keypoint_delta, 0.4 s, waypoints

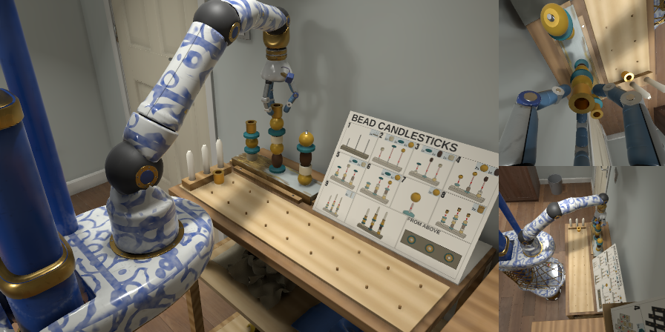R 67 438 1184, 0 100 0, -99 0 17, 40, tips 0 -28 147, 24 14 147, -24 14 147. Base. Camera 688, -2 47 88, 100 4 0

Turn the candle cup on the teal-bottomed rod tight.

R500500500480499544520499455t500505500i495497500m504498500
